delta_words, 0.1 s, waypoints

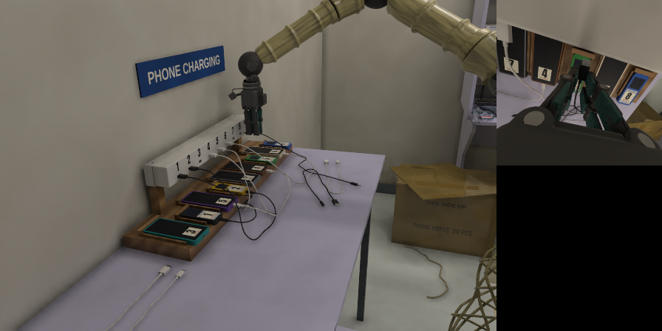R 1 396 1379, 0 100 0, 39 0 92, 15. Base. Camera 1356, -2 36 93, 100 5 0

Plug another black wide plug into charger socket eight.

R left 2 down 1 away 1 close 15 B501500500
